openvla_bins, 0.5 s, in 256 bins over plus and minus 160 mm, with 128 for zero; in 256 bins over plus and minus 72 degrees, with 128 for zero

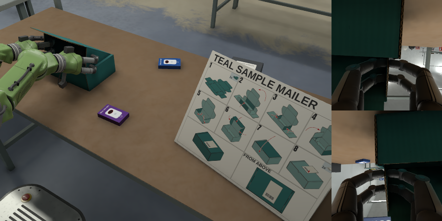R -269 -182 1111, 48 -20 85, -84 -38 38, 3, tips 18 -11 130, 18 8 131, -18 9 131, -18 -9 131. L -448 -259 1193, 49 -35 80, -86 -32 39, 0, tips 18 8 129, 18 -5 131, -18 -6 131, -18 8 131. Base. Camera 1494, 0 -74 -67

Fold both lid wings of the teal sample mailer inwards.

128 128 128 128 128 128 93 128 111 129 128 145 128 128 146 128 128 110 128 128 128 128 128 128 128 0 129 129 129 128 128 127 128 128 127 128 128 128 128 128 128
